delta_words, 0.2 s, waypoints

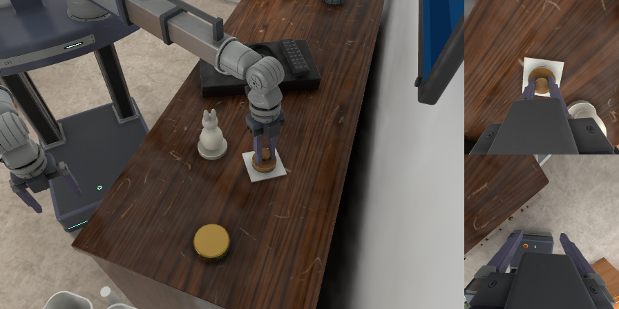R -407 709 408, 0 100 0, -89 0 -45, 80. L 81 707 533, 6 99 -12, -89 0 -45, 26. Camera 747, 0 80 61, 100 0 0

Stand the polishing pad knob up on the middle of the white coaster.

R right 0 L left 1 away 1 tipaway 0 open 40
